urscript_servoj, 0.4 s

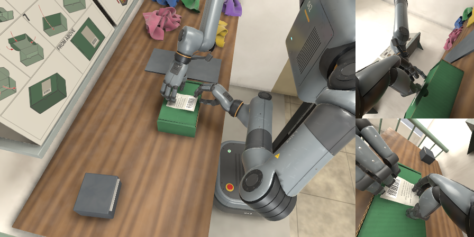R joints 83 56 -114 117 44 -21 44, 484 -28 93, -1 -4 -100, 46 89 -4, 50, tips 17 14 124, 27 81 125, 6 79 125, -16 80 121. L joints 41 52 -98 135 122 71 -99, 385 -7 111, 78 -19 -60, -41 57 -71, 14, tips 17 -31 124, 25 -62 124, 6 -62 125, -14 -62 121. Torso joints 696. Base. Camera 424 581 808, 5 -56 -83, -99 -11 2
servoj([1.4556, 0.9795, -1.9824, 2.0347, 0.7625, -0.3623, 0.7684]) # right
rq_move(122) # right
set_thumb([0.017, 0.014, 0.124]) # right
set_index([0.027, 0.081, 0.125]) # right
set_middle([0.006, 0.079, 0.125]) # right
set_ring([-0.016, 0.080, 0.121]) # right
servoj([0.7144, 0.9058, -1.7114, 2.3527, 2.1232, 1.2461, -1.7236]) # left
rq_move(217) # left
set_thumb([0.017, -0.031, 0.124]) # left
set_index([0.025, -0.062, 0.124]) # left
set_middle([0.006, -0.062, 0.125]) # left
set_ring([-0.014, -0.062, 0.121]) # left
set_torso([0.696])
set_base([0.000, 0.000, 0.0000])

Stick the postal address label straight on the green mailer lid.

servoj([1.5339, 0.9306, -2.0763, 1.9925, 0.8901, -0.2861, 0.6557]) # right
rq_move(109) # right
set_index([0.027, 0.080, 0.125]) # right
set_middle([0.006, 0.090, 0.127]) # right
servoj([0.7182, 0.9068, -1.7074, 2.3500, 2.1312, 1.2413, -1.7204]) # left
rq_move(218) # left
set_index([0.025, -0.061, 0.124]) # left
set_torso([0.695])
set_base([0.000, 0.000, -0.0003])
